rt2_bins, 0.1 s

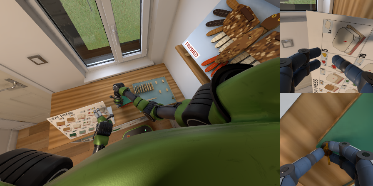R 440 61 878, 1 0 -100, 79 -61 1, 5, tips 0 -12 145, 12 10 146, -12 10 147. L 366 229 1050, 87 33 -37, -39 0 -92, 18, tips 0 18 146, 12 -17 146, -12 -17 147. Base. Head -20 64. Camera 90 -19 1771, 40 -15 -90, -34 -94 0

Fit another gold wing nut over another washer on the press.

0 128 128 126 128 128 128 255 128 128 128 128 128 128 128 128 128 128 128 128 128 128 128 219 128 128 128 128 128 128 128 128 128 128 128 128 128 128
